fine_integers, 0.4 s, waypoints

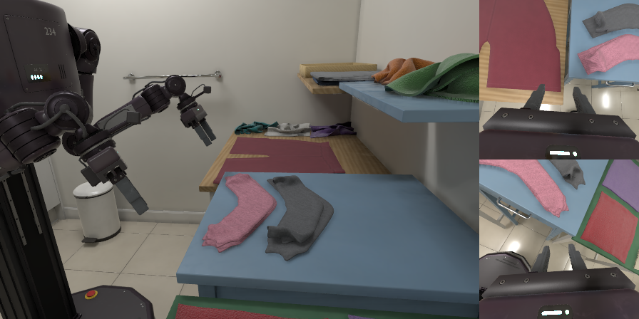R 428 -196 249, 50 -1 -87, 49 -82 29, 37. L 452 278 249, 50 -1 -86, -1 -100 0, 56. Base. Camera 697 -662 510, -14 93 -33, 99 14 -4
42795,-19630,24903,27603,8594,7343,3709,45217,27776,24897,30297,-131,8155,5618,0,0,0

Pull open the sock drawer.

41002,-15697,20963,23575,12535,10248,3709,45296,27691,24894,30303,-132,8147,5618,0,0,0
